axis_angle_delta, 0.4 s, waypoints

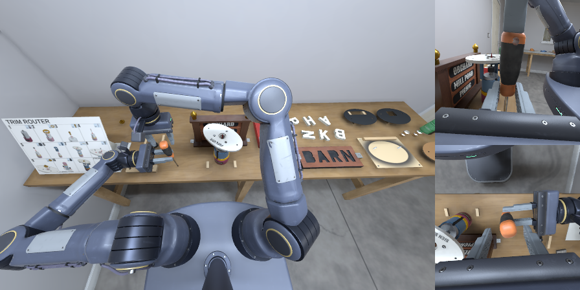R 354 179 298, 0 0 -100, -6 100 0, 56. L 353 180 200, 7 -100 -1, -100 -7 0, 26. Base. Head -3 56. Camera 43 -1 728, 55 -3 -83, -6 -100 0

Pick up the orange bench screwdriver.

right position: 0.0 -0.2 -5.1
left position: 0.0 0.0 0.0; gripper: 0.0
base: 0.0 0.0 0.0
